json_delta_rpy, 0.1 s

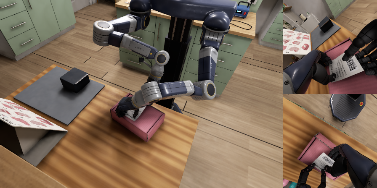R 472 0 966, 90 -15 -40, -40 7 -91, 25, tips 15 28 124, 21 72 125, 4 65 124, -13 65 122, -28 67 109. L 554 -17 949, 0 5 -100, 1 100 5, 35, tips 15 -21 124, 21 -71 125, 4 -71 125, -13 -73 121, -28 -75 109. Base. Camera 972 225 1609, -62 -28 -73, -44 90 4

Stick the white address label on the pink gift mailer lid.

{"right": {"grip": 0.29, "index": {"index_x": 0.0, "index_y": -1.2, "index_z": 0.0}}, "left": {"grip": 0.44, "middle": {"middle_x": 0.5, "middle_y": -1.2, "middle_z": 0.1}}}
